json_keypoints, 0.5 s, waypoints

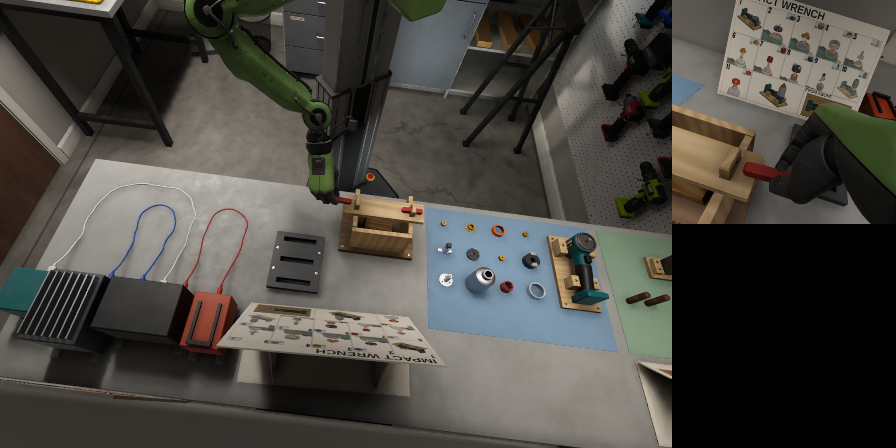R 327 -372 153, 18 26 -95, 73 -68 -4, 0, tips 16 35 125, 17 56 126, 6 44 66, -10 38 62. Base. Camera 716 -687 940, -36 31 -88, 54 84 7
{"arm": {"points": [305.4, -403.0, 266.6, 320.0, -364.9, 153.3, 334.9, -378.7, 152.4], "thumb": [16.0, 34.6, 124.7], "index": [17.0, 56.2, 125.7], "middle": [6.4, 43.6, 66.3], "ring": [-10.0, 37.6, 61.9]}, "base": [0.0, 0.0, 0.000]}

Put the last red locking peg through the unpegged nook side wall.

{"arm": {"points": [306.8, -396.5, 260.7, 326.9, -356.8, 148.8, 341.5, -370.5, 148.3], "thumb": [16.9, 48.1, 120.6], "index": [18.1, 41.8, 120.7], "middle": [6.3, 43.6, 67.0], "ring": [-10.0, 37.8, 61.7]}}
